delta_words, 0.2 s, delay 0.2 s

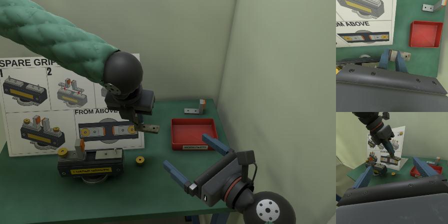R 54 464 388, -64 7 76, 76 -4 64, 110. L -79 492 535, 5 93 37, 99 1 -17, 18. Camera 1539, 1 66 75, 100 -2 0

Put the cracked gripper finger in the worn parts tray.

R near 1 L right 98 down 31 away 62 tipaway 1 cw 12 tipright 1 close 18
